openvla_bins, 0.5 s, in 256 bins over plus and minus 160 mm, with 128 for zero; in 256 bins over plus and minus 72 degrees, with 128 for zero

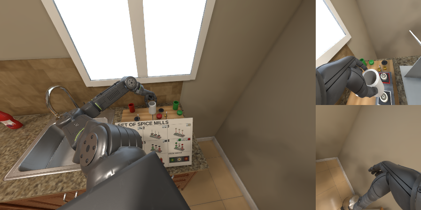R 426 145 57, 0 75 67, 85 -35 40, 81, tips 13 -10 103, 18 89 104, 3 90 105, -11 90 102, -24 88 86. L -38 -6 678, 20 87 45, -77 43 -48, 28, tips 11 -12 104, 12 -67 105, 6 -37 53, -8 -35 47, -18 -35 43. Base. Head 58 42. Camera 1618, 0 -75 -67

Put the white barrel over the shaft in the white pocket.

128 128 128 128 128 128 255 128 128 128 128 128 128 128 128 128 128 128 128 128 128 128 129 153 150 128 128 128 42 128 128 128 128 128 128 128 128 128 128 128 128 128 128 128 128 128 128 128 128
